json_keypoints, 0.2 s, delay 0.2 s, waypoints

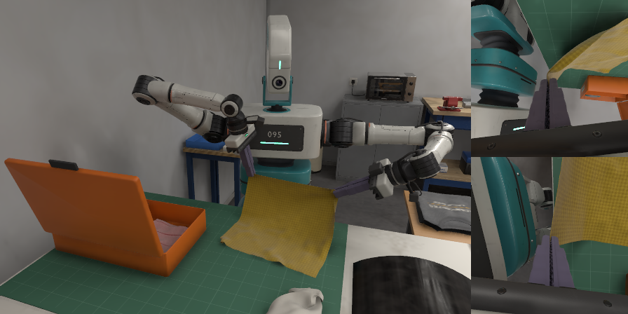R 202 -77 158, -18 21 -96, 91 -33 -25, 2. L 304 216 150, -32 -79 -53, 95 -22 -24, 2. Base. Camera 1318 81 629, -92 -18 -34, -18 98 -1
{"right": {"points": [224.0, -102.1, 273.1, 192.2, -73.3, 160.5, 212.0, -80.4, 155.2]}, "left": {"points": [342.1, 310.9, 213.7, 314.7, 213.9, 147.6, 293.6, 218.9, 152.9]}, "base": [0.0, 0.0, 0.000]}

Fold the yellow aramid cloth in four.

{"right": {"points": [222.6, -99.0, 272.1, 186.4, -68.7, 161.4, 204.5, -74.9, 155.6]}, "left": {"points": [333.3, 317.0, 212.8, 304.1, 220.7, 146.1, 280.2, 226.3, 153.5]}}
